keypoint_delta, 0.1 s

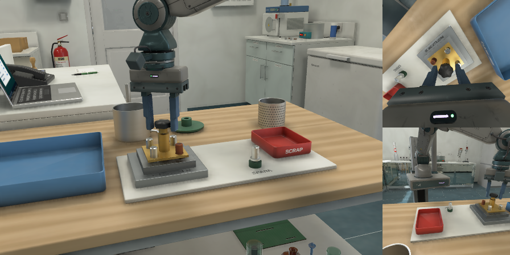R -68 221 701, 0 100 0, -96 0 29, 44. Base. Camera 333, -1 31 95, 100 3 0

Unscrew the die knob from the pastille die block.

R501500501484500473515500525 B500500500
